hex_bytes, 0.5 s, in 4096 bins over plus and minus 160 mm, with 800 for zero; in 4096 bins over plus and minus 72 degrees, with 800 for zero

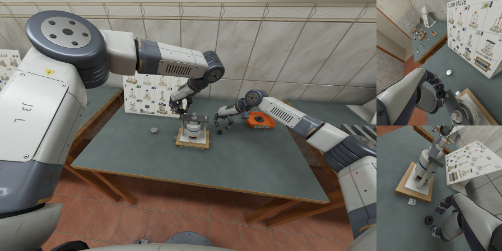R 184 482 485, 0 100 0, -89 0 46, 36, tips 15 21 124, 24 72 125, 6 72 126, -10 40 66, -21 39 59. L -29 342 442, 0 100 0, 97 0 -22, 21, tips 15 -28 124, 24 -63 125, 6 -65 126, -10 -43 56, -22 -42 51. Base. Head 3 45. Camera 541, 0 70 71, 100 0 0

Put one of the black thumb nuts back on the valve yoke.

8008008008008008009FB8008008008008008008008008008008008008008008007FB8057F57F97FE52DF078157FD800800800800800800800800800800800800800800800800800800
